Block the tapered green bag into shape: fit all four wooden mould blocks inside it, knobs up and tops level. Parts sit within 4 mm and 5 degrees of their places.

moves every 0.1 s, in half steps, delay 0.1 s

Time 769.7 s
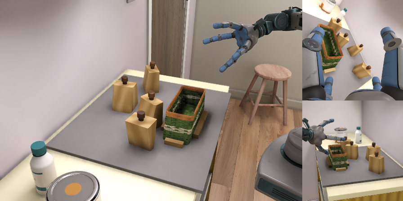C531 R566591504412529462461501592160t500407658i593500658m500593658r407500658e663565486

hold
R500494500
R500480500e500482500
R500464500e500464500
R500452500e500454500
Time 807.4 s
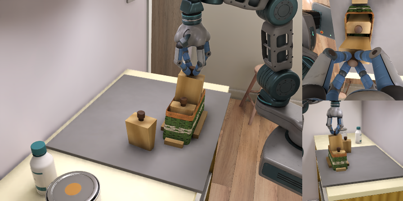C531 R535596466513599507459499591017t500483657i519500657m500519657r482500657e597547474

R492508502500500496500i469499480m502469480r527499483
R494508502500500496500t501519490i469499480m502469480r527499483
R494508502498500496500i469499480m502469480r527499483
R494508502498500496500i469499480m502469480r527499483
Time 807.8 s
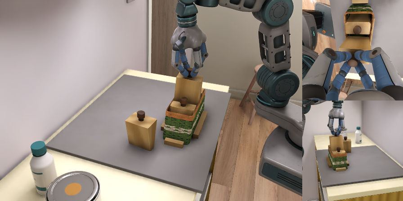C531 R534598466516599505459502591017t500483657i519500657m500519657r482500657e594548473

R496506502i469499480m502469480r527499483
Ri469499480m502469480r527499483
Ri469499480m502469480r527499483
Ri469499480m502469480r527499483
Ri469499480m502469480r527499483
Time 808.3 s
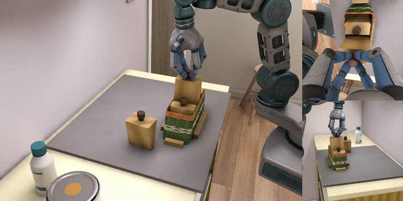C531 R533599466517598505459503591017t500483657i519500657m500519657r482500657e592548473

R500498500500500498500i469499480m502469480r527499483
R500506500i469499480m502469480r527499483
R498516498i469499480m502469480r527499483
R498530496500500498500i469499480m502469480r527499483
R496542494i469499480m502469480r527499483
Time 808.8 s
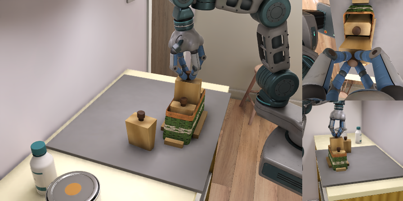C531 R533601466518598505459503591017t500483657i519500657m500519657r482500657e592548473

R495550490i469499480m502469480r527499483
R495550488i469499480m502469480r527499483
R497544488i469499480m502469480r527499483
R497538490i469499480m502469480r527499483
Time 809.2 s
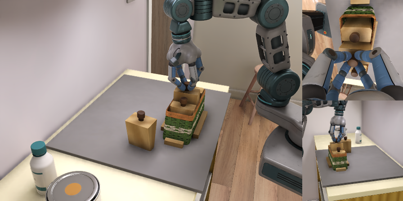C531 R532611464519598505460504591017t500483657i519500657m500519657r482500657e590550474

R498528492i469499480m503469480r527499483
R498522494498500500500t501515493i476499486m502476486r521499488
R498514496t500505498i491500496m501491496r507500497
R500508498t500499500i501500500m500501500r499500500
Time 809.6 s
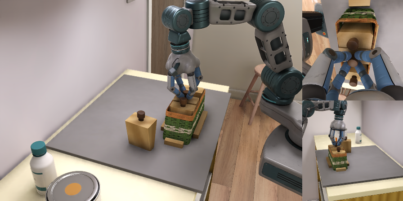C531 R532618463519598504460504592017t500483657i519500657m500519657r482500657e589552475

Rt500497500i503500500m500503500r497500500
Rt500495500i505500500m500505500r495500500
Rt500488500i510500500m500510500r489500500
Rt500490500i507500500m500510499
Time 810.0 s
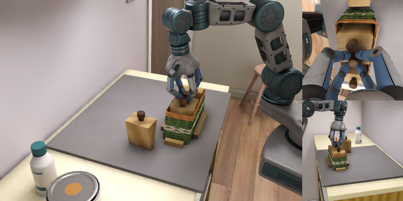C531 R531619462519598504460504591024t500480658i523500658m500523658r479500657e589553475

Rt500494500m500504500r495500500
hold
hold
Rt500498500i503500500m500501500r498500500
R498492500t500496500i504500500m500504500r496500500
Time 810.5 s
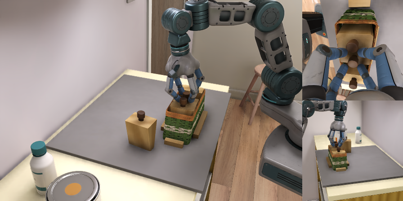C531 R531619462519598504460504591041t500470658i530500658m500530658r470500657e589552475

R496480500i504500500
R487468491502500504500
R477458479503502510500m500501500
R464456464503504516500
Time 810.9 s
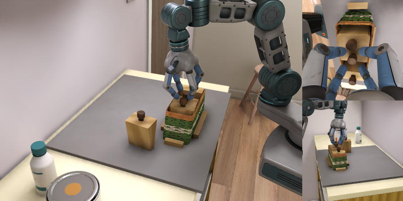C531 R529614461517598505460503592048t500467658i534500658m500534658r467500657e588551474

R449462451505506522500
R436474440506508526500
R432486436506508528500
R428496432506508530500
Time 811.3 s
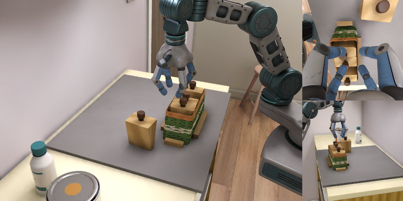C531 R518607451501600508465493593048t500467658i534500658m500534658r467500657e582556471

R428502432504508530500
R432508438504508528500
R441510443504506526500
R455512457503504520500
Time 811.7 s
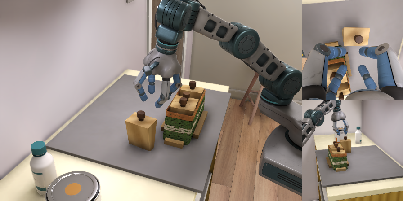C531 R502607437482598512472483595048t500467658i534500658m500534658r467500657e569570462

R470510474501504512500
R485506489500502506500
R496502496500500504500
hold
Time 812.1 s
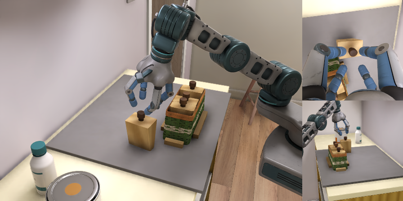C531 R496609432474596513476480595048t500467658i534500658m500534658r467500657e561579457

hold
hold
R496510500t500501500i498500500m500499500
R492522502t500506498i490500497m500491497r508500498
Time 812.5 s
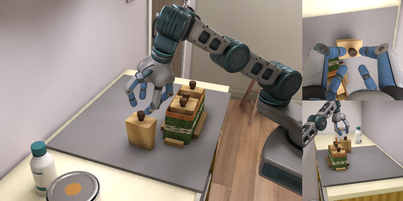C531 R496609432474596513476480595048t500467658i534500658m500534658r467500657e562579457

R488538505t500504500i496500500m500496500r504500500e488520505
R486546505t500505498i492500497m500492497r508500497
R488538505t500502501i498500501m500498501r502500501
R492524504t500503501i497500501m500498501r502500501
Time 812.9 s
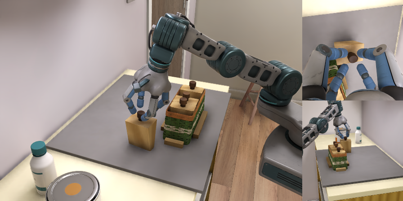C531 R494617433474596513476480595036t500472656i527500656m500527656r473500656e559584457

R498512502m500499502
Rt500505500i497500501m500497501r503500501
Rt500506499i495500500m500496500r504500500
Rt500506500i495500500m500495500r504500500
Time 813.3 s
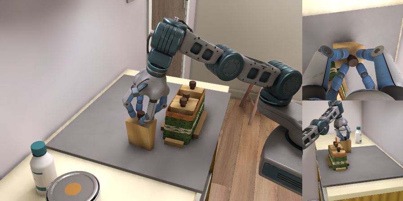C531 R493619433474596513476480595030t500476658i524500658m500525658r475500657e558587458

Rt500505500i495500500m500495500r505500500
Rt500504500i495500500m500495500r504500500
Rt500499500i495500500m500497500r505500500
Rt500506497i491500495m500490495r509500496
Rt500514492i480500488m500479488r520500489
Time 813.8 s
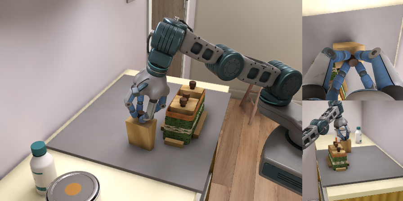C531 R493619433474596513476480595022t500480658i519500658m500521658r479500658e558586458

Rt500521488i470500480m500470481r529500481
Rr529500482
R500498500r528500482
R500494500
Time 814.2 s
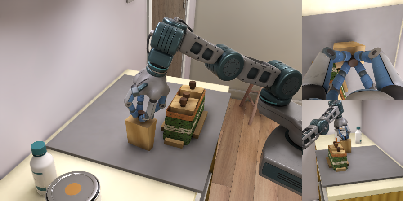C531 R493619433474596513476480595018t500482656i518500657m500519657r481500657e558586458

R502486504
R505476510500498502500
R513466523502496506500
R522454541505492512500
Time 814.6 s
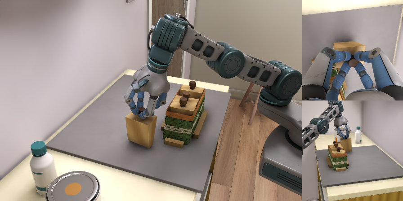C531 R494616434473595513475480595018t500482656i518500657m500519657r481500657e559585458

R531446556509490516500
R540442570511488517500
R547440575513486515500e561468542
R553438575513488511500
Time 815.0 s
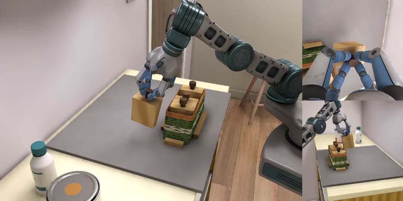C531 R501605447461590517471470591018t500482656i518500657m500519657r481500657e568581465

R556440571512490505500
R560440567512490501500e568458534
R564444562512492497500e574458532
R568450558508494496500e572458528
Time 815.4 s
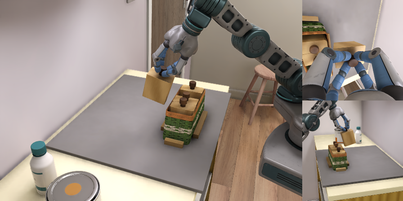C531 R513592462455587521465461585018t500482656i518500657m500519657r481500657e582573473

R569466548502498494500e580468525
R574488536494502492500
R576506524487504491500
R571518514483506489500
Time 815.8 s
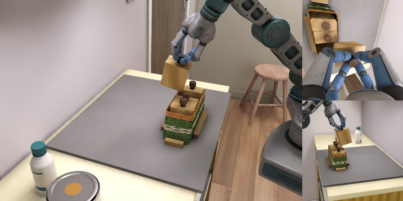C531 R528587471458589520463463585018t500482656i518500657m500519657r481500657e599566479

R558520507483506489500
R540514504488504493500
R522508501492502496500
hold
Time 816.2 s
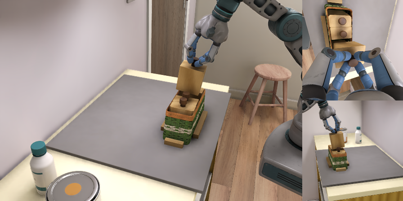C531 R539591473464592513464473589018t500482656i518500657m500519657r481500657e612562481

R502500500t500518491r528499482
hold
hold
R500502500e504510494
